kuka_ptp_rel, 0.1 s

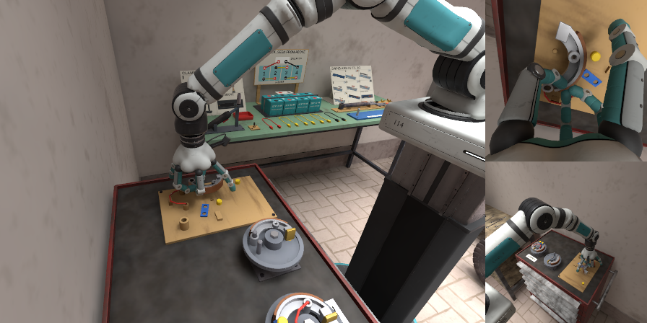R joints 19 58 73 -5 50 -66, 664 -225 40, -5 -5 -100, 65 76 -7, 7, tips 0 -11 132, 92 -30 144, 6 11 133, -7 10 132, -92 -30 144. Torso joints 881. Base. Camera 811 324 476, -39 -76 -52, -90 43 5

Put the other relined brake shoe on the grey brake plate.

PTP_REL {A1 -1.11, A2 -2.37, A3 2.27, A4 0.45, A5 0.28, A6 0.78}
GRIP(0.0)
